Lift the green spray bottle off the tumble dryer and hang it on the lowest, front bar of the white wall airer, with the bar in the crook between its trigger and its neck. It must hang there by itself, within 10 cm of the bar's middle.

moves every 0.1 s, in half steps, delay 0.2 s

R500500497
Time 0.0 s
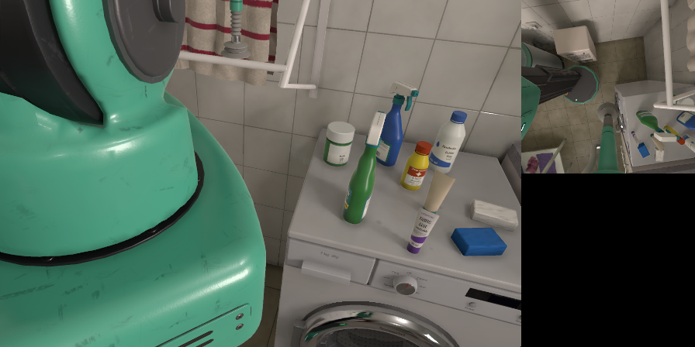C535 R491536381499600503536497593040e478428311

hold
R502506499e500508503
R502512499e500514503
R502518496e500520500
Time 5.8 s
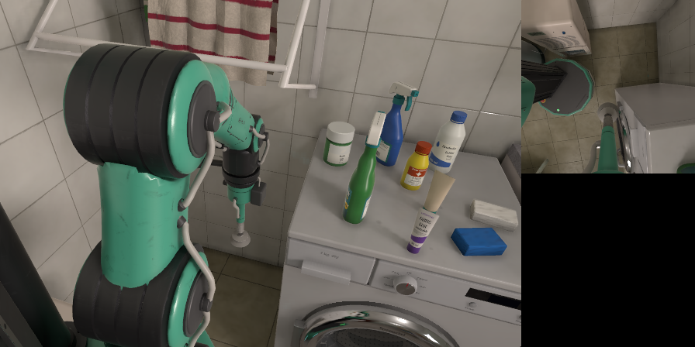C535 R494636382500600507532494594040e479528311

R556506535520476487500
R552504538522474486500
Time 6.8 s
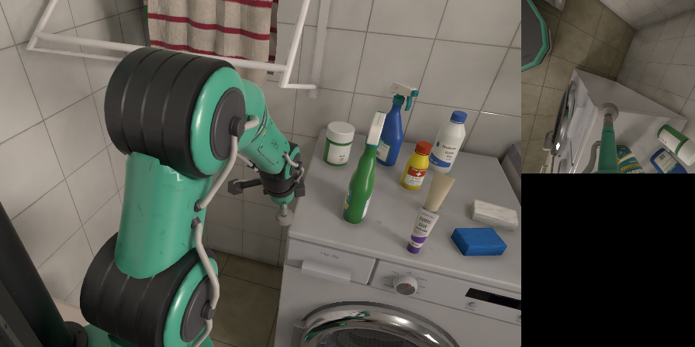C535 R521638404516588545480458589040e484530315

R532496544515480473500
R529498546512482470500
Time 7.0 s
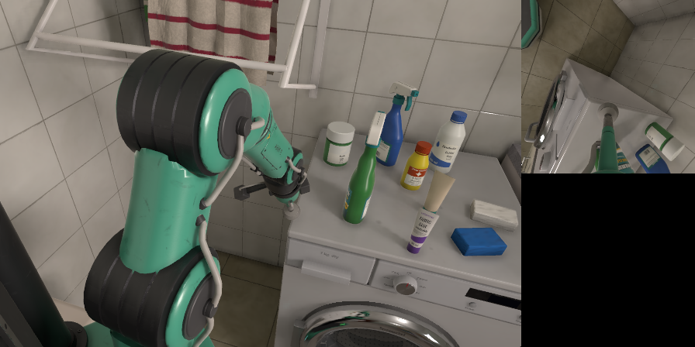C535 R525638409520583551469456584040e486531317

R526500546511484469500
R527500545510486467500
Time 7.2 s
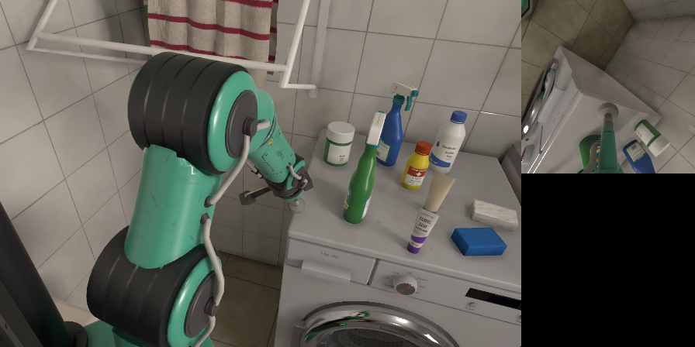C535 R528637414524578557458455579040e487532320

R528502539506490465500
R527500535503492465500
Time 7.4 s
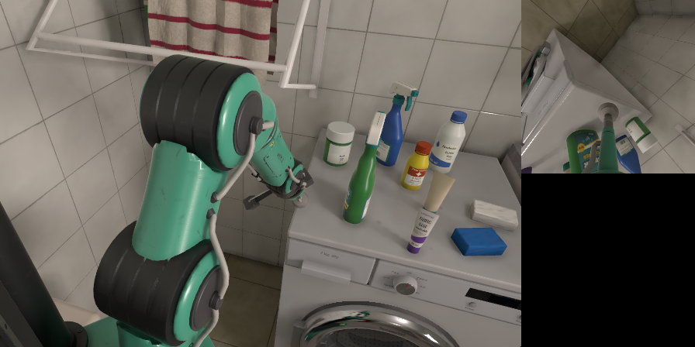C535 R531637420529573562448457574040e488534323

R527498532502492463500
R529496528499494463500
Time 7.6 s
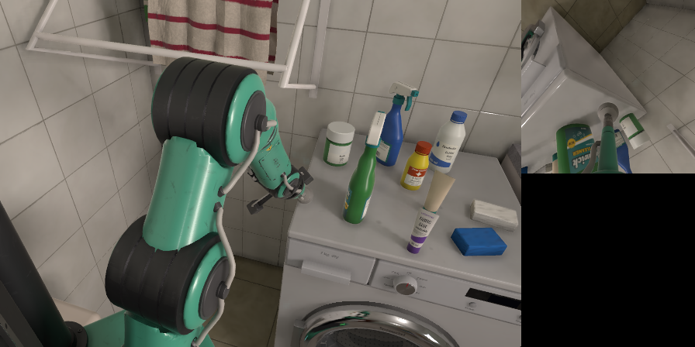C535 R534637424536567565440463571040e489536328

R530496525494496464500
R529494521492498463500
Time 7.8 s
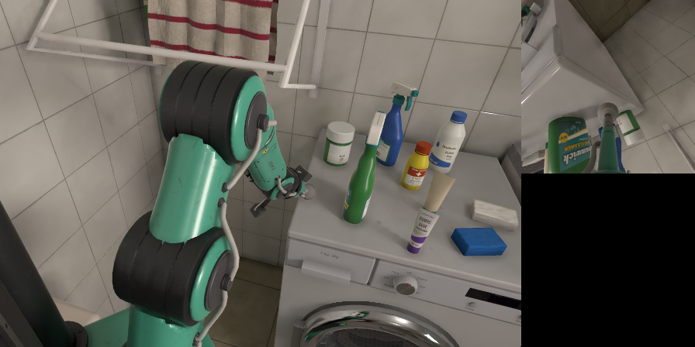C535 R537637428543561566433472569040e489538332

R526494517490500465500
R524494514488502466500
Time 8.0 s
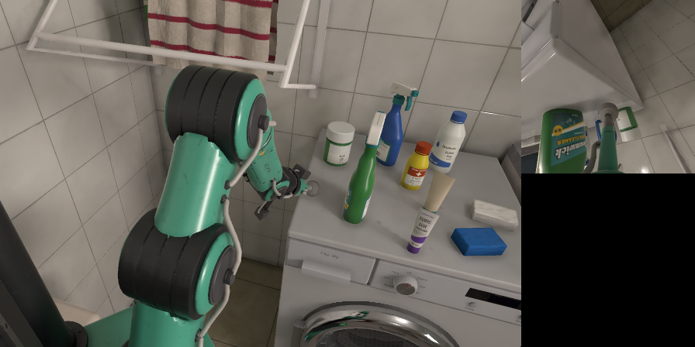C535 R541637431550557566429483568040e489540335

R523494513485504468500
R519496511481504469500
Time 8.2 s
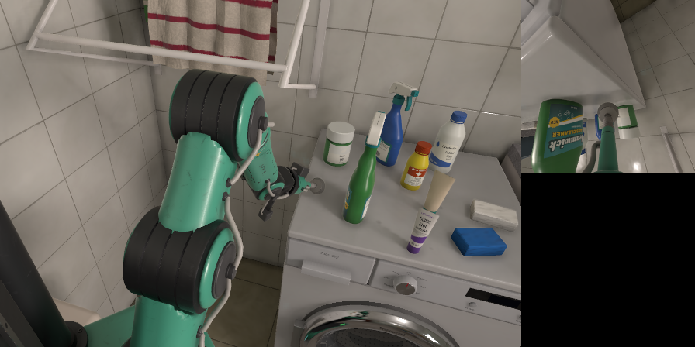C535 R544637434557552564428495569040e489542339

R515494509478504469500
R511496507478506472500
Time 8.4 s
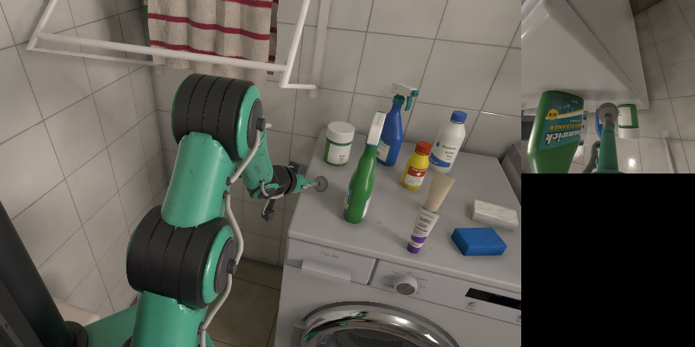C535 R546636435564548560429508570040e488545343

R506496508475506474500
R501498507473506478500
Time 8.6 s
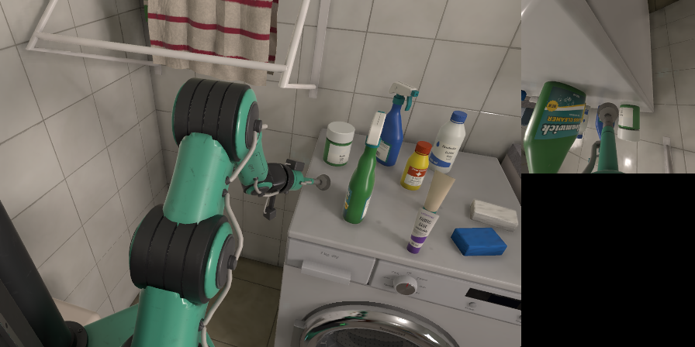C535 R548636437570545555432522570040e487547346

R493500508471506479500
R492502506468506482500
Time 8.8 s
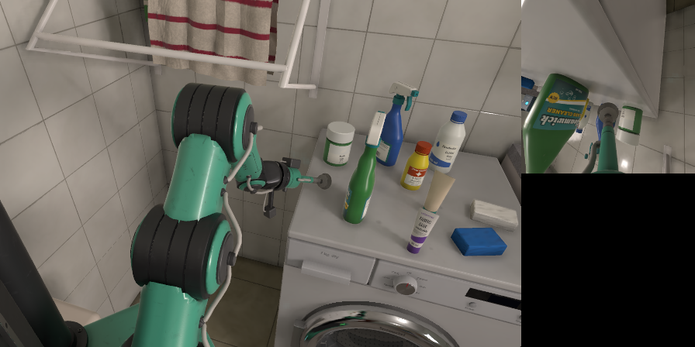C535 R549636438576543549436535569040e486550349

R491502505469506483500
R493500501469508483500
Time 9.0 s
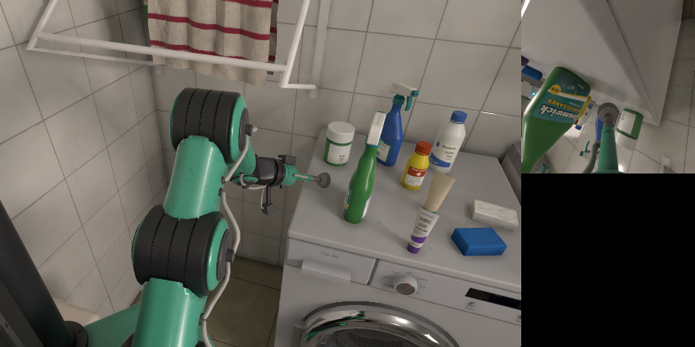C535 R548636439580542542441547566040e484553352

R495500497468508485500
R496498495468508485500
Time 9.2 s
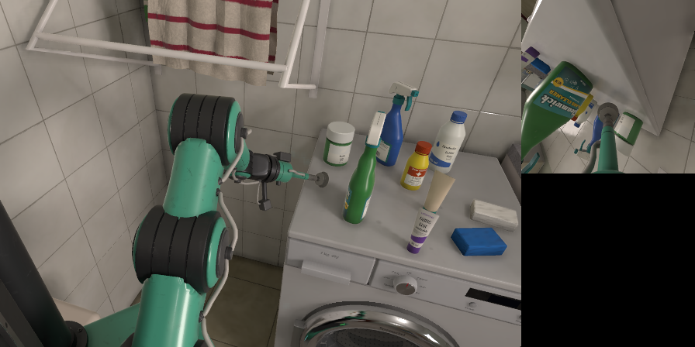C535 R547636440584541535446558561040e483556355

R498498491468508485500
R500498490468510485500
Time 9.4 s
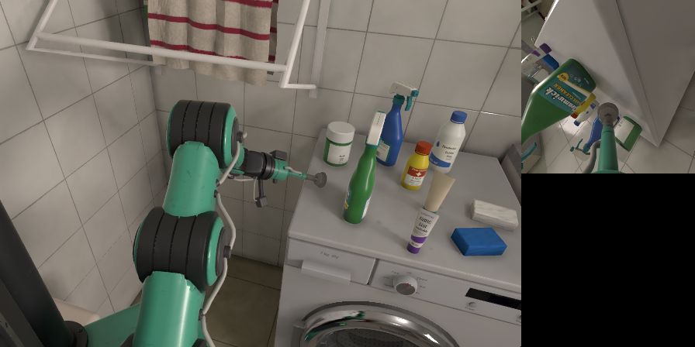C535 R547636440587540528451568554040e481560358

R500494487469510483500
R502494483470512485500
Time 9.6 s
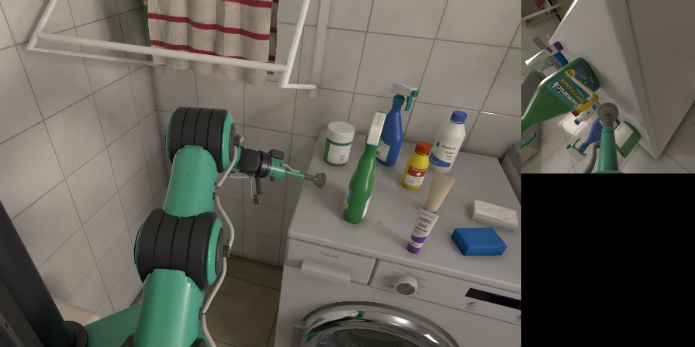C535 R546637439590538520457577547040e480564361

R503492478470514485500
R501490476470514485500
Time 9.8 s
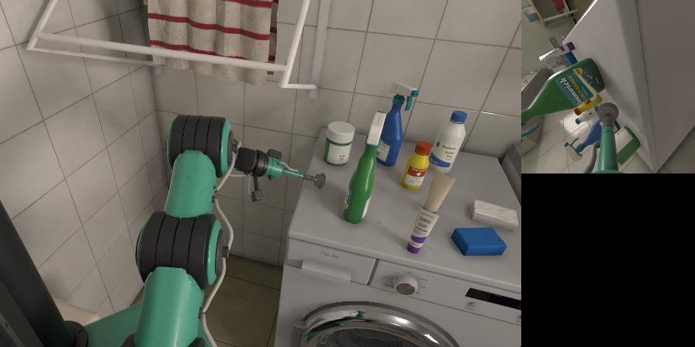C535 R546636438593534512464585538040e479568364

R500486474472514484500
R501484472472516484500
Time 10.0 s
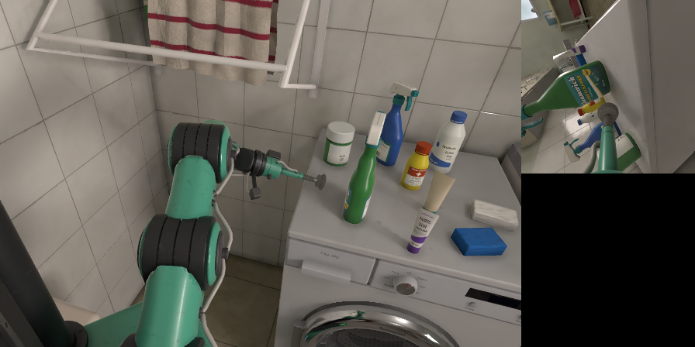C535 R547636436595530503470591530040e478573366

R501484472475516484500
R499486473479516486500
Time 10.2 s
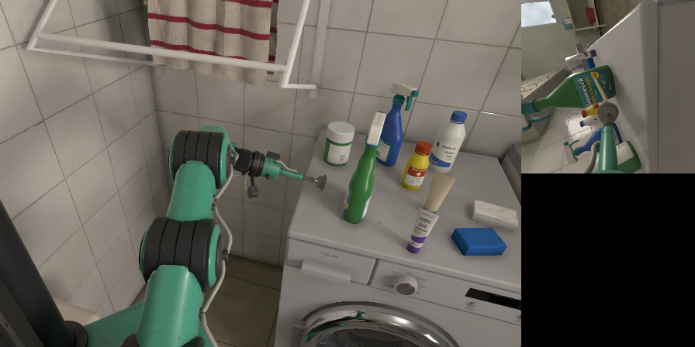C535 R547634433597525494477595521040e478577368

R497488474481514489500
R498488478487512493500
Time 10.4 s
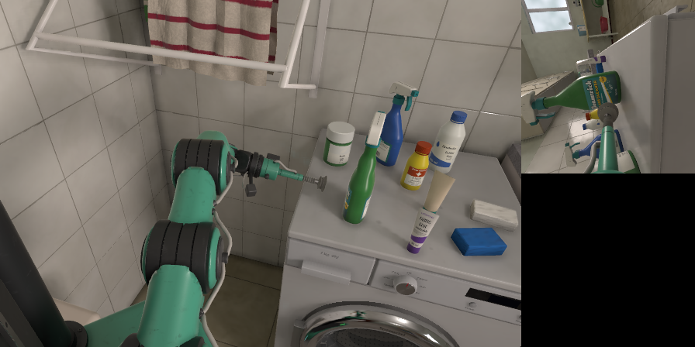C535 R547633430597518486484598512040e478582369

R498490484492508493500
R499494488496504495500
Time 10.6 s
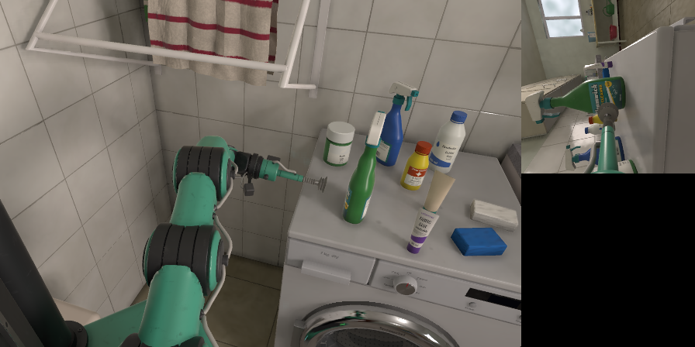C535 R547632428597513480488599506040e478586370

hold
hold
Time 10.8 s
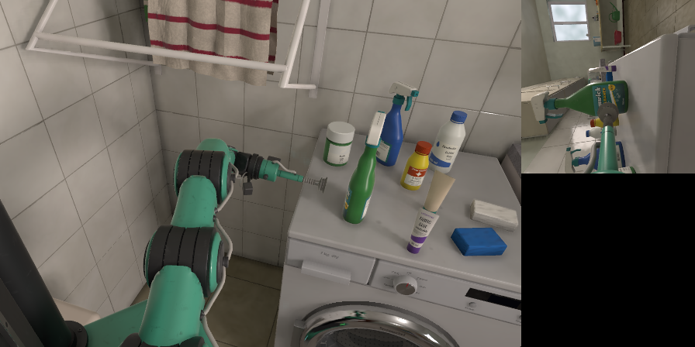C535 R546631426597510476490599503040e478588371

hold
hold
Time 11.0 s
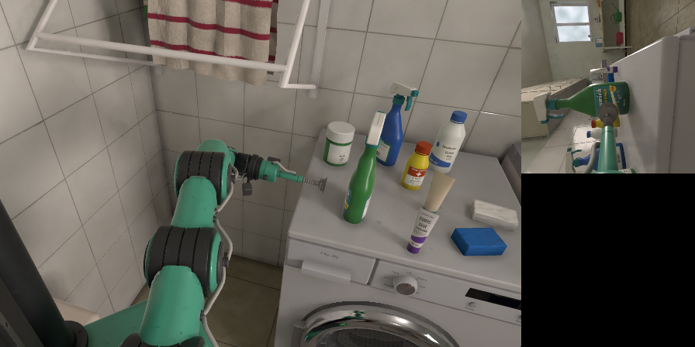C535 R546631426596509475491600502040e478588371

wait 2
R501496494
hold
R500498497
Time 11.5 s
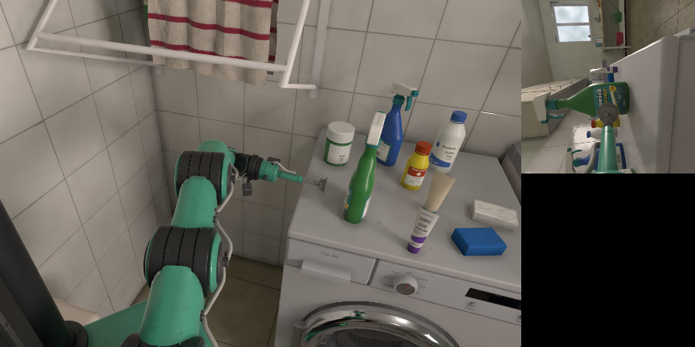C535 R546631426597509475491600502040e478588371

hold
R502498496500500500460
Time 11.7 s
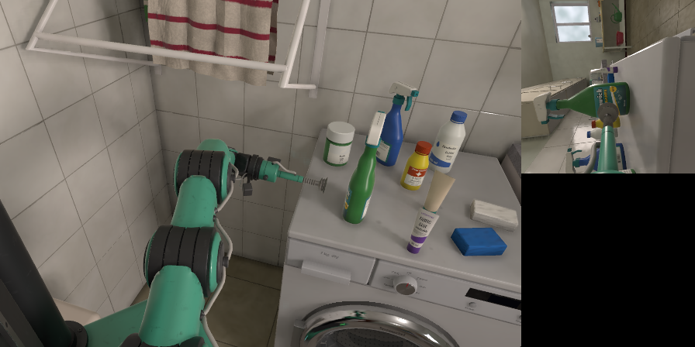C535 R546630425597509475491600502040e478588371

R512496493
R524496489
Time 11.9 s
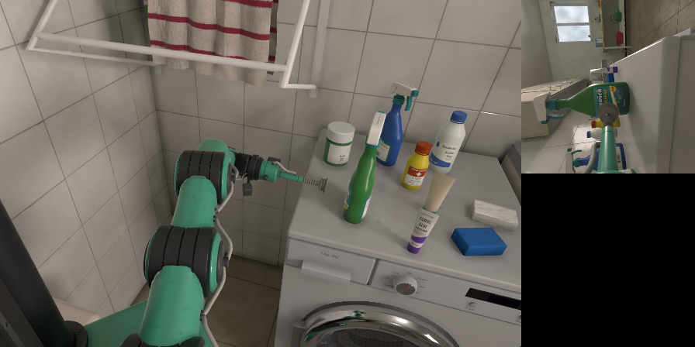C535 R546631425596509475491600502040e478588371

R533498487
R537498486
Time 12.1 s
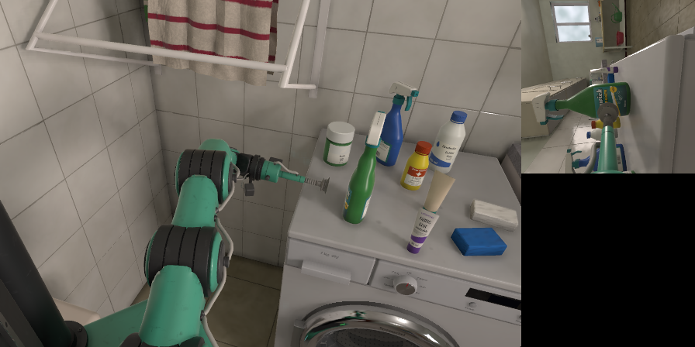C535 R548630425597509475491600502000e479587371

R537500486
R531500488
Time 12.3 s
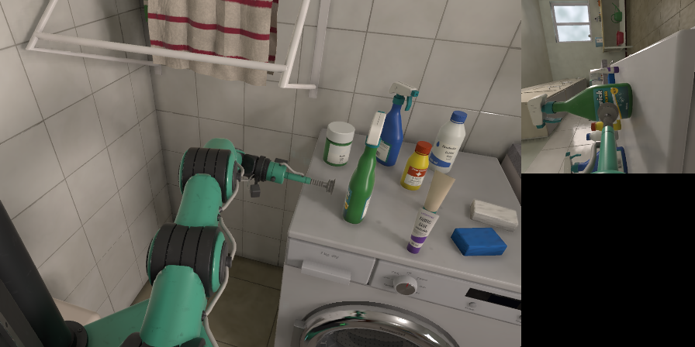C535 R552630424596509475491600502000e480586370

R527500489
R523498490
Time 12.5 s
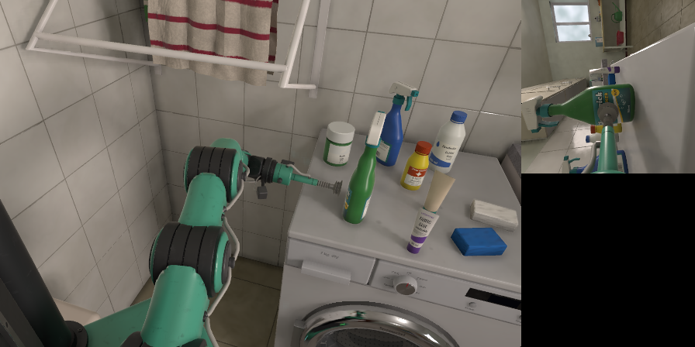C535 R556631422596509475491600502000e483585370

R519500492
R516500495
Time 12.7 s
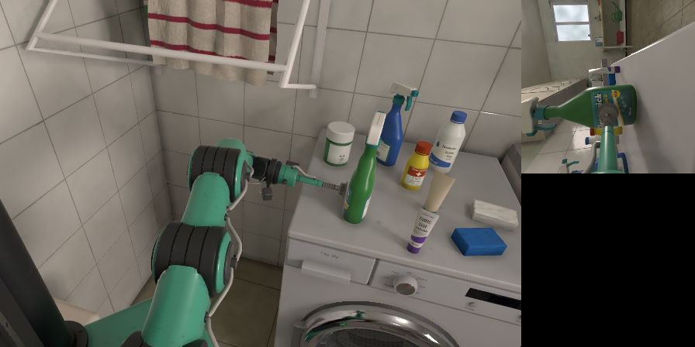C535 R559631421596509475491600502000e484585370

hold
hold
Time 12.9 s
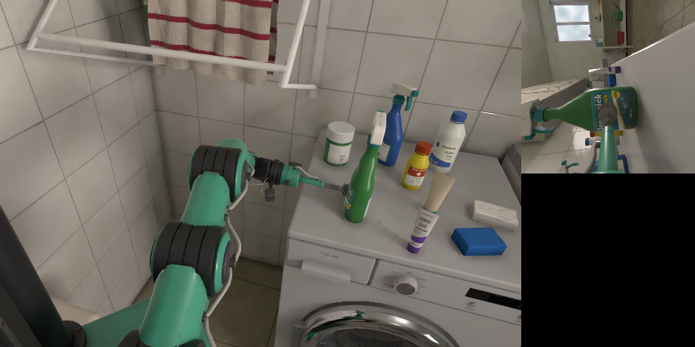C535 R560631421597508475492600502000e486585369

hold
hold
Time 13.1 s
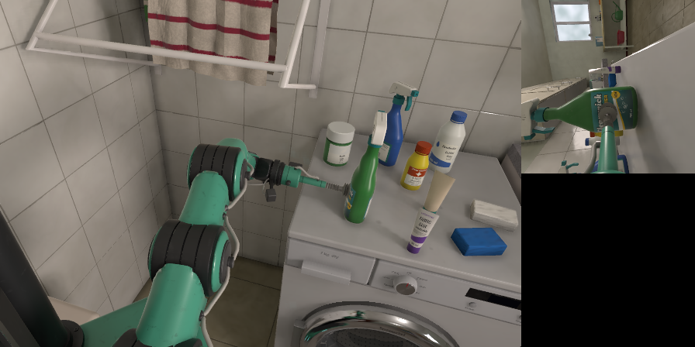C535 R561631421597509476492600502000e486584369

hold
hold
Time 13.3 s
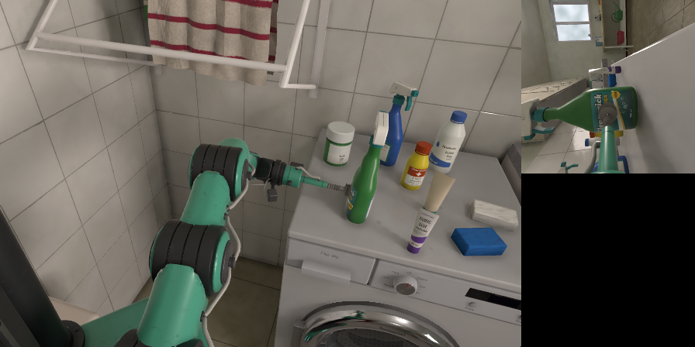C535 R561631421597509475492600502000e487584369

R504500499
hold
R504502499
hold
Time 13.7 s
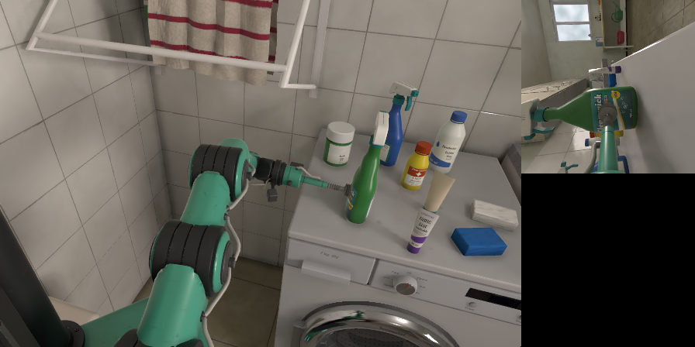C535 R562631421597509475492600502000e487584369

hold
R503496498500492500500
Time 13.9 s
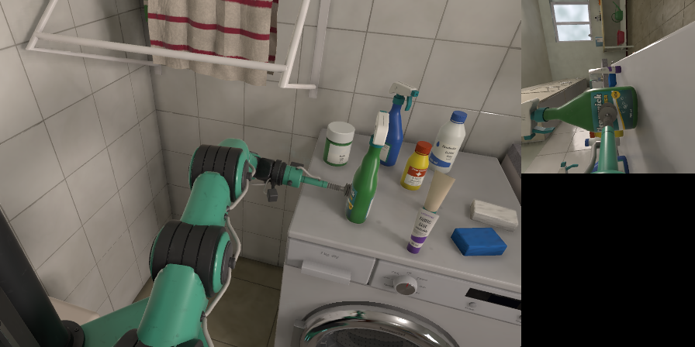C535 R562631421597508475492600502000e487584369

R503490498500484500500
R500484497501478502500
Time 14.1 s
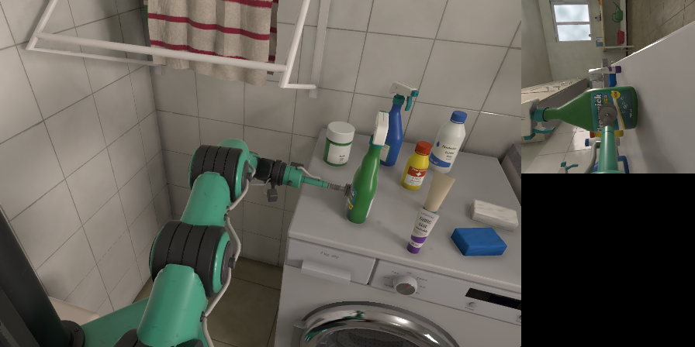C535 R562631421597508476492600502000e487585369

R496476495503474500500
R491474492502468499500
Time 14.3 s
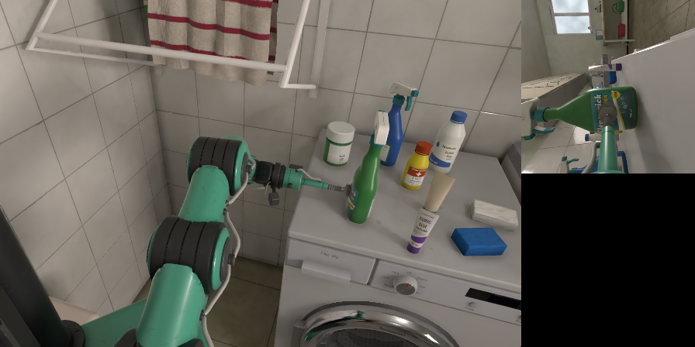C535 R562631421598509484491600501000e486580368

R489476489502466499500
R486478485502466499500
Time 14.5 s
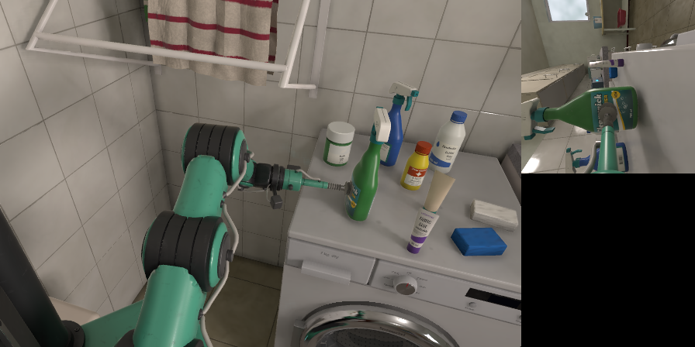C535 R561628420599509495491600501000e486572364

R485482484500466500500
R481488482500464500500
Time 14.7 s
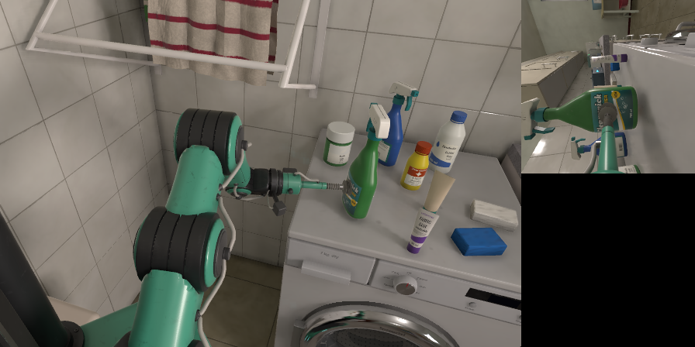C535 R559626418599509509491600500000e485563360

R476490479502464499500
R470492475502464499500
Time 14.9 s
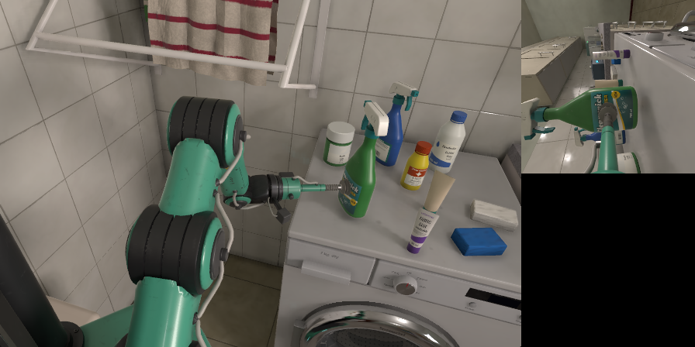C535 R557624416597509523491600498000e485556355

R466492473503464500500
R465496472503464500500
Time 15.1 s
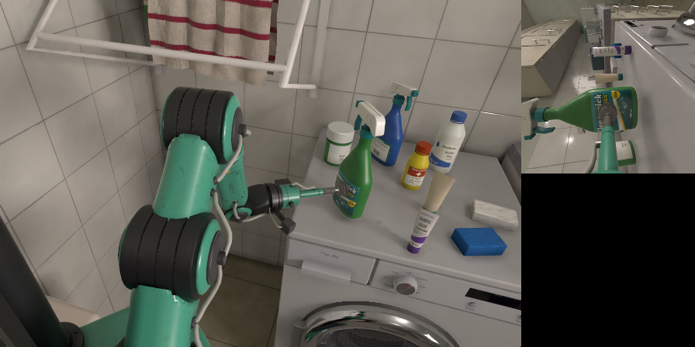C535 R553624413593508536492600497000e485551350

R462498471502464499500
R459498474502464499500
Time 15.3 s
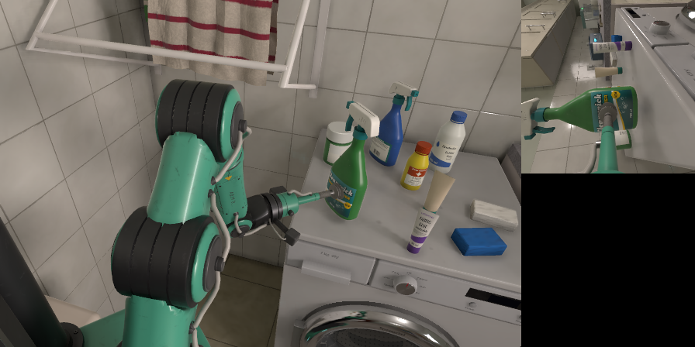C535 R549623410587508549492600497000e485547345

R457496478503464500500
R456496479504464502500
